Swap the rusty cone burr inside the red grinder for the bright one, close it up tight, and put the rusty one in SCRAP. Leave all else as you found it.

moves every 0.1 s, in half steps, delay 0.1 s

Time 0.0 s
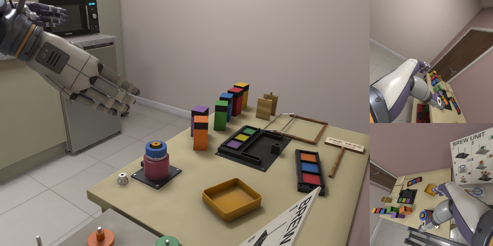C525 R466541381536552578577531444096t515488623i521606624m504606625r487607622l472604602e432541283 L396523492593517469467506406096t515512623i521394624m504394625r487393622l472396602e308593483

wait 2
Ri501500500r500489501l500498501
Ri502500500m501500500r500458494l502476507
Ri502500500m502500500r502437467l506446496
Rm502500500r503450448l507440468
Rl505462455
Rl501489465
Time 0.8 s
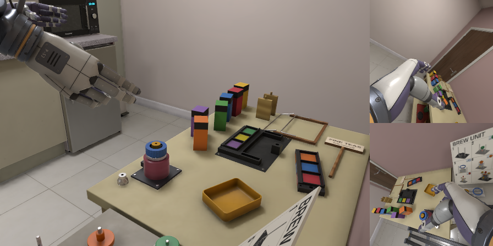C525 R466541381536552578577531444096t515488623i523605624m506606625r490540580l478541586e432541283 L395523492593517469467506406096t515512623i521394624m504394625r487393622l472396602e308593483

Rl500500486
Rr500501495l500501494
hold
R502502502498498500500
R504506506498494502500e506510504
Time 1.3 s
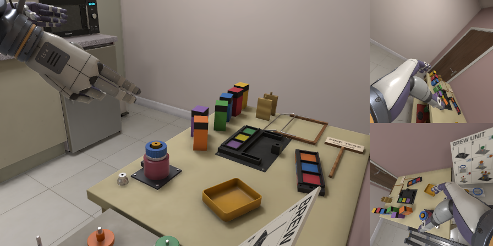C525 R466541381536552578577531444096t515488623i523606624m506606625r490540567l479539560e432541283 L395523492593517469467506406096t515512623i521394624m504394625r487393622l472396602e308593483

R508510512496490502500e510514506
R510516518494486502500e516522510
R514520524490482502500e518518512
R513524532488476502500e524524518
R515524538486472500500e526522522
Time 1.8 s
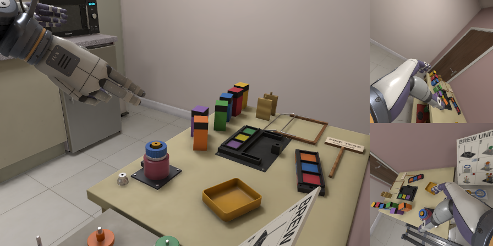C525 R467544384528555578581529450096t515488623i523606624m506606625r490540566l479539560e435544285 L395523492593517469467506406096t515512623i521394624m504394625r487393622l472396602e308593483

R513528544484468498500e531528529
R513530550482464496500e533524535
R511532556480460494500e537522539
R511532562478458490500e537514543
R509532564476456488500e535506545
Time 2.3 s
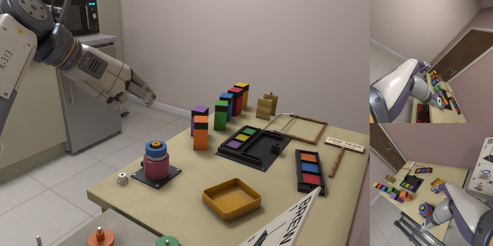C525 R470551395509566575593523470096t515488623i523606624m506606625r490540566l479539560e442549291 L396523492593517469467506406096t515512623i521394624m504394625r487393622l472396602e308593483

R509530566474456484500e535500547
R509528564472454479500e533496551
R509526562470454475500e533494553
R509526558468456473500e527480549 Le498500500
R511524552469458471500e521472546
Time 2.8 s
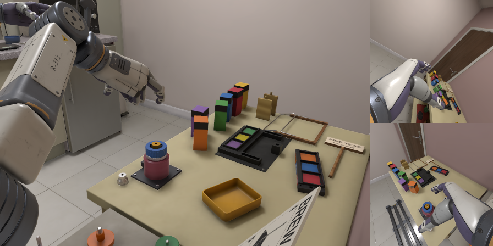C525 R471558409494581559600506502096t515488623i523606624m506606625r490540566l479539560e450550303 L396523492593517469467506406096t515512623i521394624m504394625r487393622l472396602e308593483

R517518546467458469500e517462540
R521516544463456465500e517456544
R523514534465464467500e511454536
R524512522471472469500e507464530
R526506514473476471500e504464522
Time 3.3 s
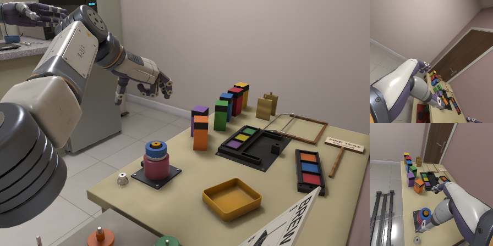C525 R475563419499594534593489535096t515488623i523606624m506606625r490540566l479539560e455542312 L396524492593517469467506406096t515512623i521394624m504394625r487393622l472396602e307593483

R526502508476480476500e502468520
R526500506478484480500e500468514
R522498502482488482500e498472510
R518500500486490486500e498480508
R512498498490494490500e498486504
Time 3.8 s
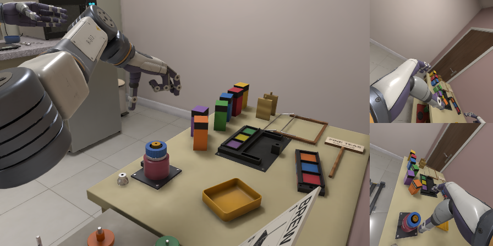C525 R482564420514598515583480553096t515488623i523606624m506606625r490540566l479539560e455533317 L396524492593517469467506406096t515512623i521394624m504394625r487393622l472396602e307593483

hold
R502500500
hold
hold
R498512500500506502500t500510501i500486501m500489500
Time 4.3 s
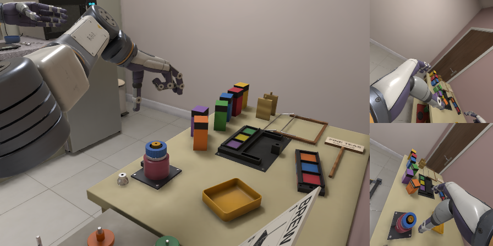C525 R484564420517598512581479555096t515488623i523606624m506606625r490540566l479539560e455532317 L395523492593517469467506406096t515512623i521394624m504394625r487393622l472396602e307593483

R498526500500516506500t500512501i500485501m500488500e508512512
R496548498500526508500t500514501i501488500m500488500e510512518
R498566498502534510500t500505500m500495500e510506524
R496576498502540510500t500504500m500495500
R496574498502542508500t500504500i500498500m500498500
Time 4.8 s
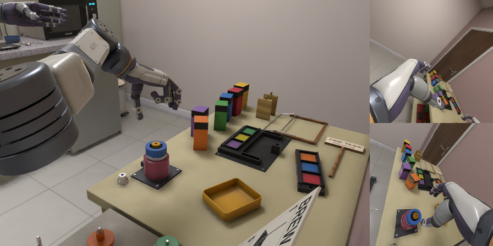C525 R483575419513599509592484537074t515502624i524590625m506592625r490540566l479539560e457534322 L396523492593517469467506406096t515512623i521394624m504394625r487393622l472396602e307593483

R494562498502542508500t500512500i499494500m500495499r500500497l501501498e511504540
R496546498502544508500t500501500i499500500m500499500r500500499l500501500e511504544
R498528500502554510500i500502500r500500501e509490556
R500514500502568510500l500500501
R502506502504584510500r500500501
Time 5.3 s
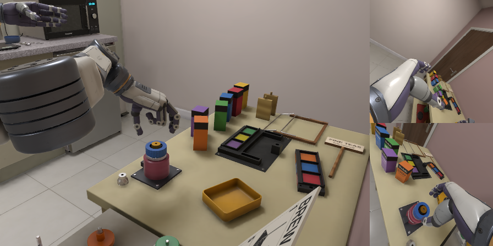C525 R482585419510599507599490502068t515506624i523589625m506589625r490540566l478539560e459533330 L396523492593517469467506406096t515512623i521394624m504394625r487393622l472396602e307593483

R500504502504594510500e498466594
R500504502504600510500
R502504500502602510500
R502504500502602510500e492496584
R502506500500600510500e489492578
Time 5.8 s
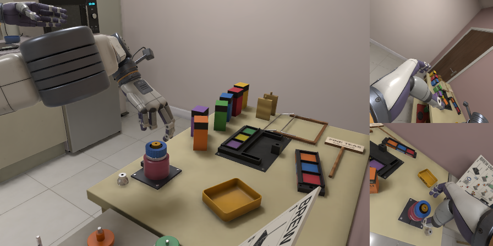C525 R482586419505600504567500426070t515505624i524589625m506589625r490540566l479539560e459528354 L395523492593517469467506406096t515512623i521394624m504394625r487393622l472396602e308593483

R500504502500592508500e487490570
R500504502498580506500
R500504500498562506500e491502544
R502506500498546506500e491500534
R502502500498526504500
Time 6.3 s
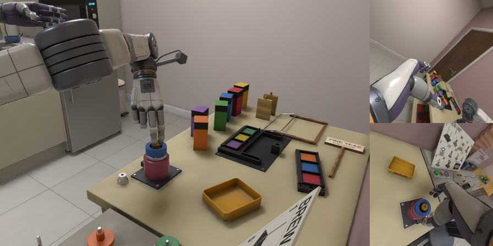C525 R482587419501600501513501401070t515505624i524589625m506589625r490540566l479539560e456527367 L396524492593517469467506406096t515512623i521394624m504394625r487393622l472396602e307593483

hold
hold
hold
R500508500500502500500t500501500i500499500
R500516500500504500500t500506500i500497500m500497500r500500499l500500499
R502530498500508500500t500501500i500499500m501500500l500499500
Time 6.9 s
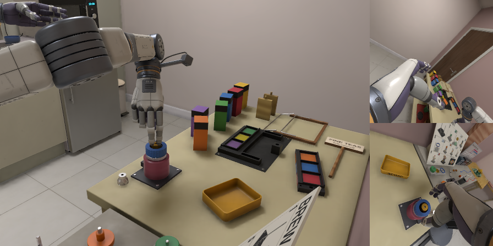C525 R482587419500600500508500400069t515505624i524589625m506589625r490540566l479539560e456527368 L395523492593517469467506406096t515512623i521394624m504394625r487393622l472396602e307593483

R502538498500510500500m500499500
R502542498500510500500
R500536500500508500500t500504500i500495500m500495500r500500501
R500526500l500501500e500506506
R500516500i500495500m500495500
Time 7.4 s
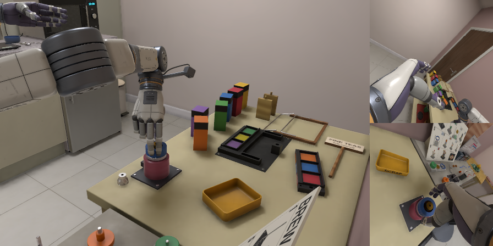C525 R482596419500600500500500400062t515508624i524585625m506586625r490540566l478538560e457532370 L396523492593517469467506406096t515512623i521394624m504394625r487393622l472396602e307593483

R500508500t500504500i500495500m500495500
Rt500504500i500495500m500495500
Rt500504500i500495500m500495500
Rt500499500i500499500m500498500
Rt501510499i499495500m500495499r500500499l501500499
R500500500500496500500t501521497i499490499m500491498r500500497l501500497
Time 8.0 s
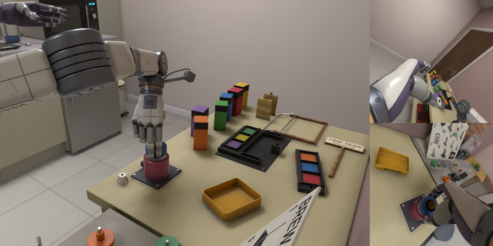C525 R482598419500600500500500400052t515512624i524579625m506579626r490540566l478539560e457532370 L395523492593517469467506406096t515512623i521394624m504394625r487393622l472396602e308593483

R500500502500486500500t502530494i499486498m500486496
R500500500500474500500r500500497l501500497
R500500500500460500500t501529493i499484497m500484496r500500497l501500498
R502500500500444500500t499529493i499483497r500500497l500500498
R502500500500426500500m500485496r500500497l500500498e505482462
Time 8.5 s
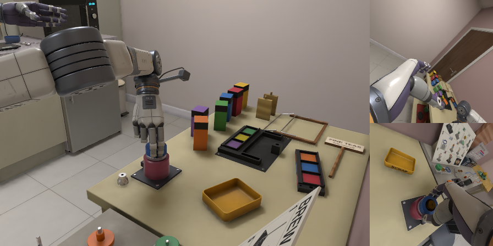C525 R482598419500600500523500403049t518515624i524578625m506578625r490540561l479540555e457530367 L395523492593517469467506406096t515512623i521394624m504394625r487393622l472396602e307593483

R502500500502408500500
R502500500502390500500i498484497r500500497l500501498e507480428
R500500500500378500500
R498500500500374500500e514520392
R498500500500374500500r499501499l500501498e516552376
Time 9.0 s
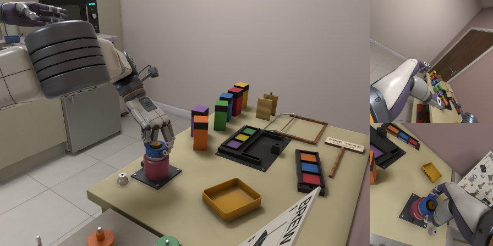C525 R482598419500600500590500456048t514515624i524578625m506578625r491540558l479540553e459528350 L395523492593517469467506406096t515512623i521394624m504394625r487393622l472396602e307593483

R500500498500374500500
R500500498500374500500
R498500498500374500500r500501499l500501499
R500500498502380500500e482538400
R500500498502390500500
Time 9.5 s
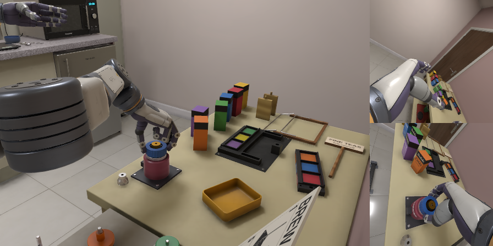C525 R482598419500600499585500553048t514515624i524578625m506578625r490541556l478542551e458540323 L396524492593517469467506406096t515512623i521394624m504394625r487393622l472396602e307593483

R500500498502398500500t502529493r500502499
R500500498500404500500
R500500498500408502500
R502500498500410502500
R502500498500410502500
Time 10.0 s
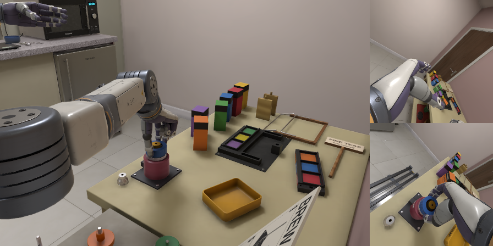C525 R482598419501600500530500596048t514515624i524578625m506578625r490543556l478542551e456544316 L396523492593517469467506406096t515512623i521394624m504394625r487393622l472396602e308593483

R502500500500406502500e513514534
R502500500500402502500
R502500500500392504500
R502500500500384502500
R500500500498378502500
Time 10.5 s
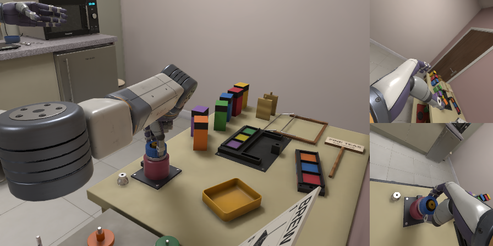C525 R482598419501600500452500588048t515515624i524578625m506578625r490543556l478542551e459546325 L395523492593517469467506406096t515512623i521394624m504394625r487393622l472396602e307593483

R500500500498374502500
R500500500498372502500e505496638
R500500500498372502500
R500500500498372502500e486486626
R500500500496378502500
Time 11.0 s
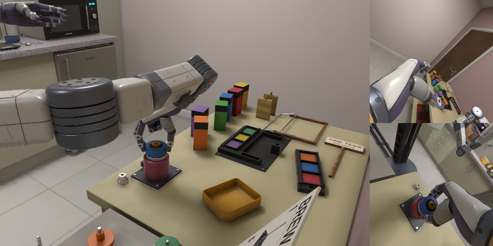C525 R482598419501600502400501495048t515515624i524578625m506578625r490543556l478542551e461545358 L395523492593517469467506406096t515512623i521394624m504394625r487393622l472396602e307593483

R500500500496390500500e478464588
R500500500498408500500t501518497i499490499m500491498e479454562
R500500500498430500500t500503500i500498500m500498500e481452544
R500500500498452500500t500498500i500502500m500502500
R500500500498476500500t500497500i500504500m500504500
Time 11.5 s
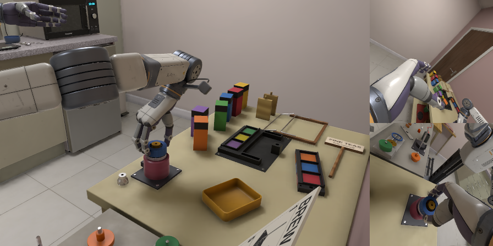C525 R482597419500600501424500435051t515513624i524578625m506579625r490543556l478542551e458538370 L395523492593517469467506406096t515512623i521394624m504394625r487393622l472396602e307593483

Rt500493500i500508500m500508500r500499501l500499501
Rt500491500i500509500m500510500r500499502l501497503
Rt500494500i500505500m500505500r500498506l500499504
Rt500498500r500499504l501498504
Rt500501500l501499506
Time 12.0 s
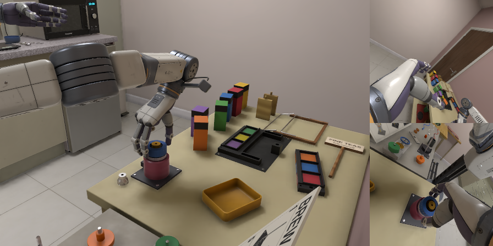C525 R482597419500600500429500430069t515504624i524588626m506589625r490541561l478540555e457537372 L395523492593517469467506406096t515512623i521394624m504394625r487393622l472396602e307593483

R500500502500506500500r500498503
R500500502500518500500r500498503l500500503
R500502500500538500500r500499503
R500502498500560500500e508506478
R500500498502582500500
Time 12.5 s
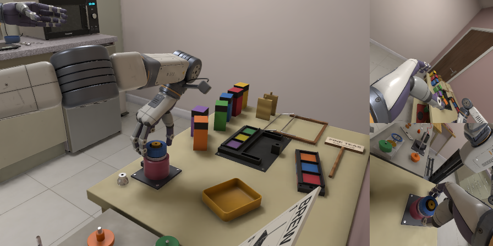C525 R482598419500600500416500446068t515505624i524588626m506588625r490539564l479539559e458538370 L395523492593517469467506406096t515512623i521394624m504394625r487393622l472396602e307593483

R502498500502600500500r500501501e515500438
R500500498500612500500r500501501
R500500498500618502500r500501501
R500500498502620500500
R500498500502622500500
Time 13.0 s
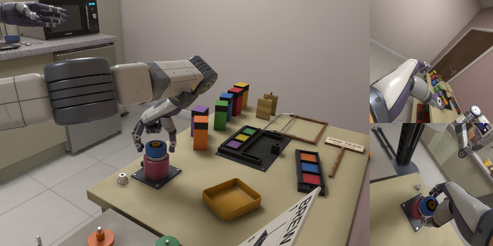C525 R482598419500600499405500531068t515505624i524588626m506588625r490540566l479539559e461539350 L396523492593517469467506406096t515512623i521394624m504394625r487393622l472396602e307593483

R500498500502622500500
R500498500502620500500
R500498500502616500500e482504392
R498500500502610500500
R498498500502600498500
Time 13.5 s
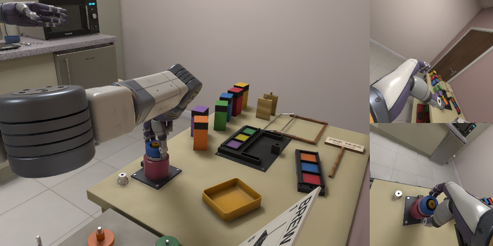C525 R483598419500600499463501593068t515505624i524588626m506588625r490540566l479539559e459541328 L396523492593517469467506406096t515512623i521394624m504394625r487393622l472396602e307593483

R498500500502594498500
R498500502502590500500e489518460
R498500502502590500500
R500500500500590500500
R502498500500594500500
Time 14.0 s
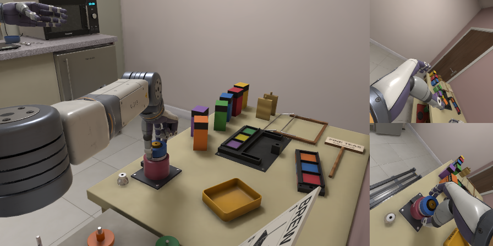C525 R482598419500600500536500593068t515505624i524588626m506588625r490540566l479539559e456543316 L396523492593517469467506406096t515512623i521394624m504394625r487393622l472396602e307593483

R502500502500598500500
R502500502500606500500
R502500502500614500500
R502500502500618500500
R500500502500620500500
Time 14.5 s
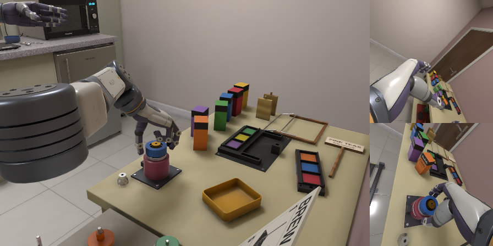C525 R482598419500600501596500527068t515505624i524588626m506588625r490540566l479539559e459538328 L396523492593517469467506406096t515512623i521394624m504394625r487393622l472396602e308593483

R500500500498622500500e508466618
R500500500498622500500
R500500500498622500500e496480614
R500502500498624502500t500505500i499495500m500495500
R500500500498622502500
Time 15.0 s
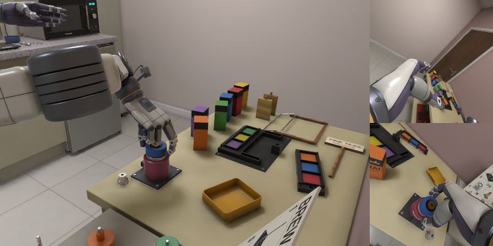C525 R482598419501600501583500444068t515506624i524588626m506588625r490540566l479539559e460533349 L395523492593517469467506406096t515512623i521394624m504394625r487393622l472396602e307593483

R498502500498616502500t500505500i500495500m500495500e486500584
R498500500500602500500t500504500i500495500m500495500e487496566
R500498500500584500500t500504500i500495500m500495500e487492550
R500498500500564500500t500504500i500495500m500495500e489494534
R500500500500536500500t500499500i500499500m500495500
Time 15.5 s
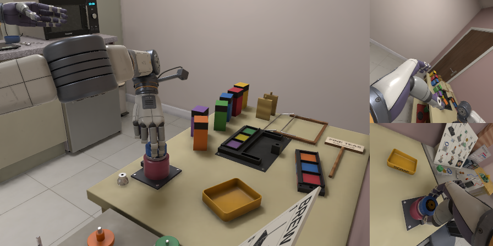C525 R482598419500600500509500400052t514512624i524579626m506579626r490540566l479539559e457533368 L395523492593517469467506406096t515512623i521394624m504394625r487393622l472396602e307593483

R500500500500500500500t501503500i500498500m500498500
R500500500500466500500t501512499i499494499m500495498r500500498l500500499e500486488
R500500500500438500500t502520497i499490498m500492497r500500497l501500497
R500500500500416500500t501522496i499489498m500490497
R500500500500398500500t501523496i499488498m500489497r500500497l501501497
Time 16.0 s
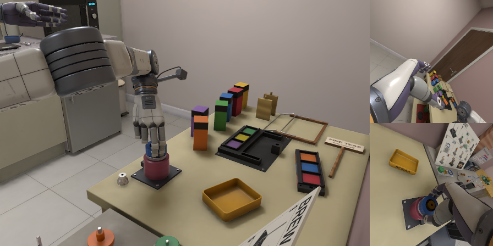C525 R482598419500600500536500407049t515514624i524579625m506578625r490540563l479539557e458530365 L395523492593517469467506406096t515512623i521394624m504394625r487393622l472396602e307593483

R502500500500386500500r500500497
R502500500500382500500l500500498
R500500500500382500500m500489498r500500497l500500498
R500500500500380500500e508528390
R500500500500380500500r500501497l500501498
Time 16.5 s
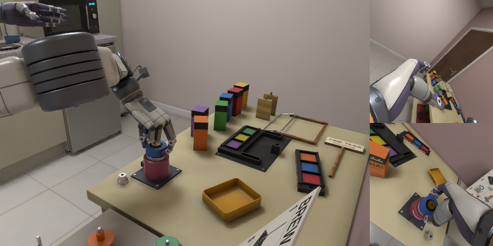C525 R482598419500600500594500465049t514514624i524578625m506578625r491540559l479540554e459530349 L395523492593517469467506406096t515512623i521394624m504394625r487393622l472396602e307593483

R500500500500378500500
R498500500500380500500
R498500500500384500500t502522496r499501499l500501499
R498500500502388500500e483534424
R498500500502396500500
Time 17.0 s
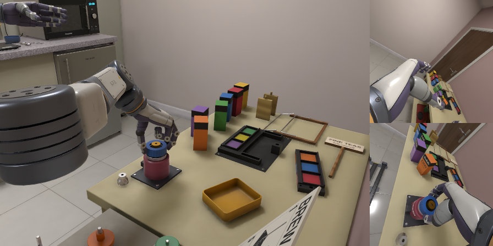C525 R482598419500600500577500564049t514514624i524578625m506578625r490542557l478541552e457541320 L396523492593517469467506406096t515512623i521394624m504394625r487393622l472396602e308593483

R498500500502402500500r500501499
R500500500500406500500
R500500500500408502500
R500500500500410502500
R500500500500408500500e513518532
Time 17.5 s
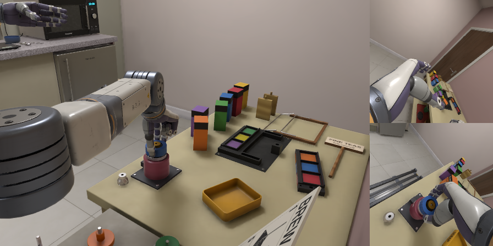C525 R482597419500600500511500599049t514514624i524578625m506578625r490542556l478541551e457544317 L396523492593517469467506406096t515512623i521394624m504394625r487393622l472396602e307593483

R500500500500404500500
R500500498500394500500
R500500500500386500500
R498500500500380500500
R500500500500380500500
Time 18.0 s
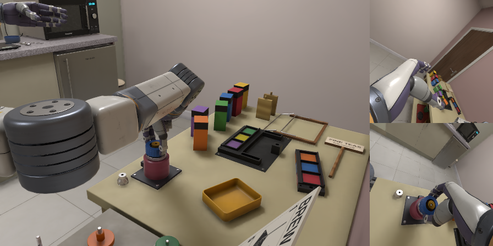C525 R482597419500600500433500574049t515514624i524579625m506578625r490542556l478541551e461546334 L396523492593517469467506406096t515512623i521394624m504394625r487393622l472396602e307593483

R500500498500378500500
R500500498500378500500e498496624
R500498498498380498500
R500498498498380498500e484484606
R500498500498388498500e480470590
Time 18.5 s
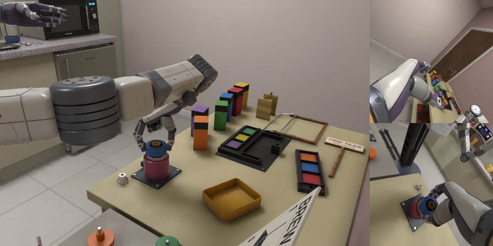C525 R482597419500600501400500495049t515514624i524579625m506578625r490542556l478541551e462546356 L396523492593517469467506406096t515512623i521394624m504394625r487393622l472396602e307593483

R500498500498400500500e475446572
R500494498500422500500e479444546
R500492498500440500500
R500492498500462500500e492476516
hold
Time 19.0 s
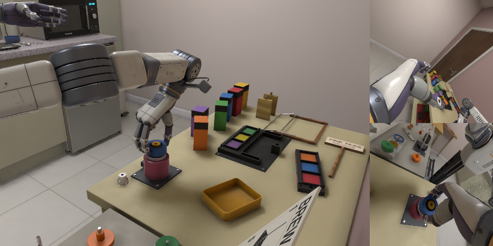C525 R482597419500600500427500431049t515514624i524578625m506578625r490542556l478541551e457537372 L396524492593517469467506406096t515512623i521394624m504394625r487393622l472396602e308593483

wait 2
Rt502521497
R500496500t501510499i499494500m500495499
R500500500t500499500i500501500m500501500
R500502500500508500500t500498500i500502500m500502500
R500502500500518500500t500496500i500504500m500504500
R500502500500536500500t501492500i500509500m500509500r500499502l500499502
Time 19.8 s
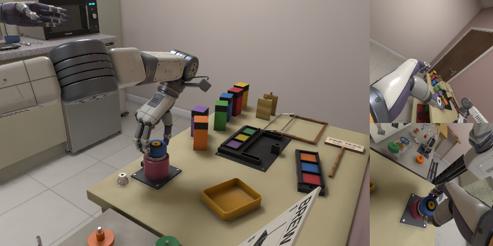C525 R482597419500600500427500432054t514512624i524581625m506580626r490542556l478541551e457536372 L395523492593517469467506406096t515512623i521394624m504394625r487393622l472396602e307593483

R500500500500554500500i500507500r500499504l501497503
R500500498500584500500t501496500m500504500l500498505e513506458
R500502498502608500500r500499506
R500502498502624500500t500501500l500500502
R500500500502626500500t500505500i500495500m500495500r500499505l501500504
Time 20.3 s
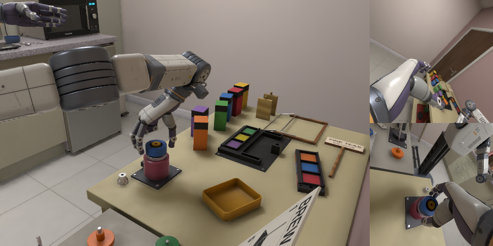C525 R482598419501600500401501485068t515505624i524588625m506588626r490541562l478539556e460538360 L395524492593517469467506406096t515512623i521394624m504394625r487393622l472396602e307593483

R500498500500628500500t500505500l501500503
R500498500502624502500t500505500i500495500m500495500
R498498500502614502500t500504500i500495500m500495500
R498498500504598500500t500504500i500495500m500495500
R498498500502576500500t500504500i500495500m500494499
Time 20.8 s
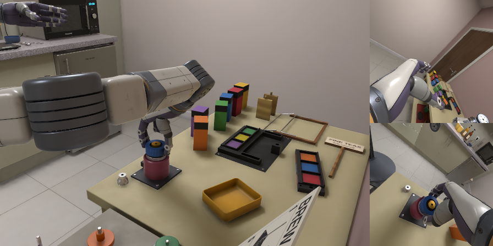C525 R482597419500600499426500568056t515511624i524582625m506582626r490540566l479539559e461540337 L395523492593517469467506406096t515512623i521394624m504394625r487393622l472396602e307593483

R500500500502552500500t500499500i500499500m500499499
R500500500500516500500t501507500i499497500m500496499r500500499l500500499
R500500500500484500500t502516498i499493499m500492498r500500497l500500498
R500500500500450500500t502523496i499489498m500489497l501500497e507492544
R500500500500428500500t501521496m500489497r500500497
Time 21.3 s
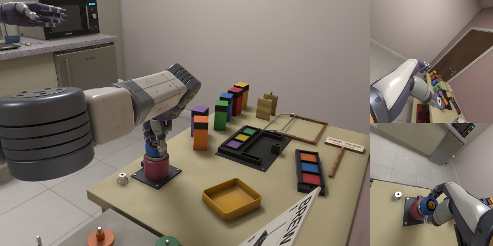C525 R482597419500600500449500586050t515514624i523579625m506579625r490540564l479539558e460541330 L396523492593517469467506406096t515512623i521394624m504394625r487393622l472396602e307593483

R500500500500406500500t501522496i499487498m500487497r500500497l501501497
R500500500500392500500t501521496r500500497e506496612
R500498500500384500500r500500497l500500498
R500498500500384500500r500500497l500500498
R500498500500384500500e486500608
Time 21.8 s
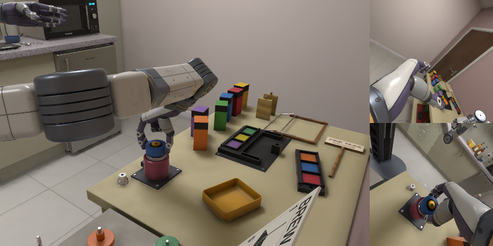C525 R482597419500600500403500523049t515514624i524579625m506578625r490540560l479540554e461540354 L396524492593517469467506406096t515512623i521394624m504394625r487393622l472396602e308593483

R500498500500384500500
R500496500498394498500t501522496r500501498l500501498
R500496500498408498500e483482554
R500494500498430498500e483470536
R500490500500450500500r499502499l500501499
